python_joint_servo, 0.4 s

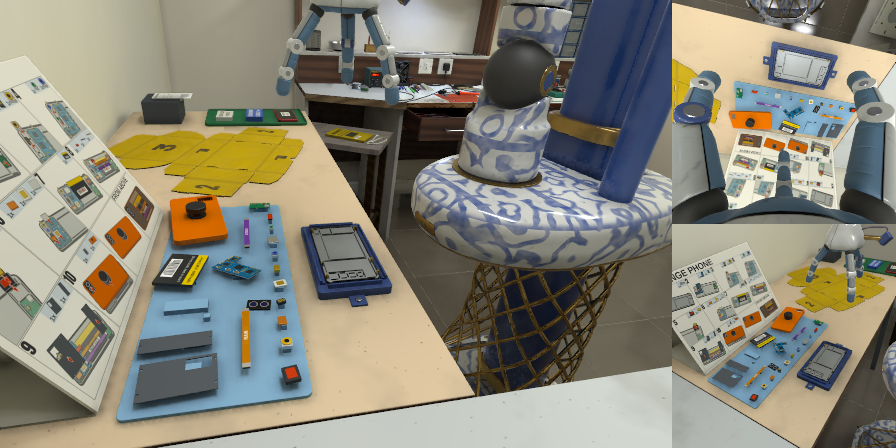R joints -16 -4 -13 117 -2 67 -57, 385 12 260, 0 -2 -100, 48 87 -1, 142, tips 0 -82 147, 71 41 147, -71 41 147. Torso joints 504. Base. Camera 616 563 360, -35 -81 -47, -93 37 5
arm.servo_j([-0.285, -0.071, -0.225, 2.037, -0.034, 1.174, -0.991])
arm.gripper.move(0.142)
arm.move_thumb(0.000, -0.082, 0.147)
arm.move_index(0.071, 0.041, 0.147)
arm.move_middle(-0.071, 0.041, 0.147)
torso.move(0.504)
base.move(0.000, 0.000, 0.000)

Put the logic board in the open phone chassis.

arm.servo_j([-0.359, -0.011, -0.120, 1.962, -0.001, 1.194, -0.636])
